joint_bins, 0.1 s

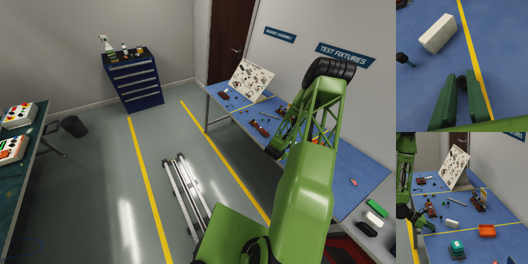R joints -1 63 130 -148 63 9, 789 -101 20, 64 -46 -62, -58 -81 0, 15. Torso joints 816. Base. Camera 9 230 892, 58 29 -76, 45 -89 0

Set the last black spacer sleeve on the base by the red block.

127 124 128 132 125 127 1 128 128 128 128
